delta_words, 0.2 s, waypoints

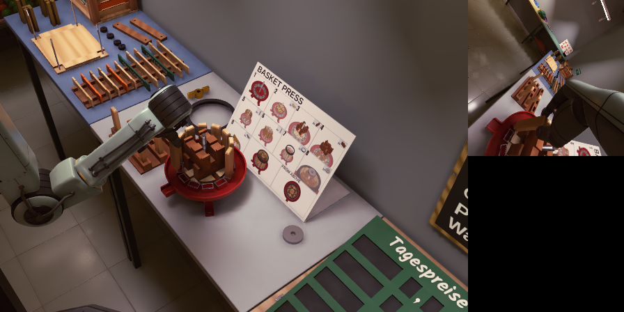R -152 875 914, 26 94 22, -58 -3 82, 10, tips 20 35 148, 21 74 150, 8 54 76, -14 52 68. Base. Camera 1103, 0 72 70, 100 0 0

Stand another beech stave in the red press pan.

R right 6 down 20 near 11 tipnear 1 tipright 1 close 10t501512497i502489497m500500500r500499500 B500500500
